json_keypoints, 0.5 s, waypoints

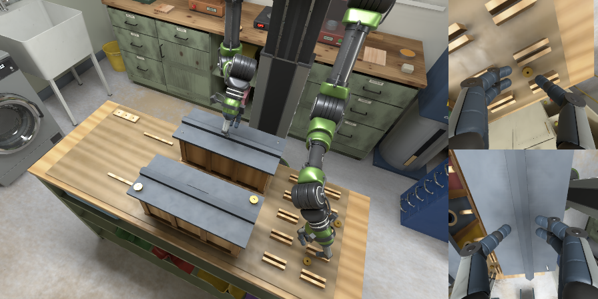R 420 -69 250, -3 0 -100, -100 1 3, 40, tips 0 -29 145, 12 28 146, -12 28 147. L 655 341 93, 3 13 -99, 51 85 13, 38, tips 0 28 145, 12 -27 147, -12 -27 147. Base. Camera 1029 148 936, -58 -23 -78, -41 91 4
{"right": {"points": [423.2, -69.6, 369.8, 449.9, -69.6, 249.0, 389.9, -68.7, 250.7], "thumb": [0.0, -29.2, 145.3], "index": [11.5, 27.6, 146.3], "middle": [-11.5, 28.2, 146.7]}, "left": {"points": [650.9, 325.5, 211.5, 669.9, 365.5, 96.2, 640.2, 316.2, 88.8], "thumb": [0.0, 28.3, 145.4], "index": [11.5, -26.7, 147.0], "middle": [-11.5, -26.9, 146.8]}, "base": [0.0, 0.0, 0.000]}

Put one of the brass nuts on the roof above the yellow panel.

{"right": {"points": [422.9, -69.4, 369.9, 449.4, -69.4, 249.1, 389.6, -68.6, 250.8], "thumb": [0.0, -28.3, 144.7], "index": [11.5, 27.8, 146.2], "middle": [-11.5, 27.8, 146.3]}, "left": {"points": [683.4, 355.7, 185.3, 696.6, 382.3, 65.5, 671.4, 329.9, 65.2], "thumb": [0.0, 28.4, 145.3], "index": [11.5, -26.8, 146.9], "middle": [-11.5, -27.0, 146.8]}}
